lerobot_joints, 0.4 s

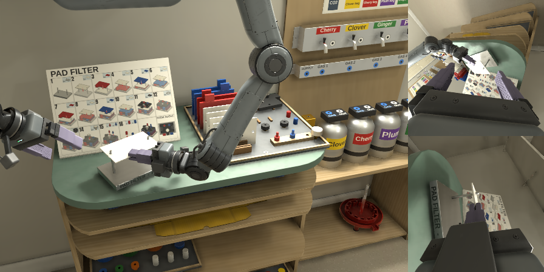R joints -13 24 -89 62 38 51 -73, 40 27 93, 41 91 0, 0 0 100, 3. L joints -51 63 -90 117 57 11 30, -138 175 244, 41 -54 -73, 35 84 -43, 94. Torso joints 739. Base. Camera -954 -77 735, 85 -9 -51, -12 -99 -1
{"right_j1.pos": -12.7, "right_j2.pos": 23.6, "right_j3.pos": -89.5, "right_j4.pos": 62.0, "right_j5.pos": 37.8, "right_j6.pos": 50.6, "right_j7.pos": -72.7, "right_grip.pos": 3, "left_j1.pos": -50.5, "left_j2.pos": 62.9, "left_j3.pos": -89.5, "left_j4.pos": 117.0, "left_j5.pos": 57.0, "left_j6.pos": 11.3, "left_j7.pos": 30.3, "left_grip.pos": 100, "t1.pos": 739.4, "forward.pos": 0.0, "left.pos": 0.0, "turn_left.pos": 0.0}

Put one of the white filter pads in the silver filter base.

{"right_j1.pos": -12.8, "right_j2.pos": 21.1, "right_j3.pos": -87.7, "right_j4.pos": 56.9, "right_j5.pos": 34.3, "right_j6.pos": 47.6, "right_j7.pos": -69.8, "right_grip.pos": 0, "left_j1.pos": -50.5, "left_j2.pos": 62.9, "left_j3.pos": -89.5, "left_j4.pos": 117.0, "left_j5.pos": 57.0, "left_j6.pos": 11.3, "left_j7.pos": 30.3, "left_grip.pos": 100, "t1.pos": 739.5, "forward.pos": -0.2, "left.pos": 0.1, "turn_left.pos": 0.0}
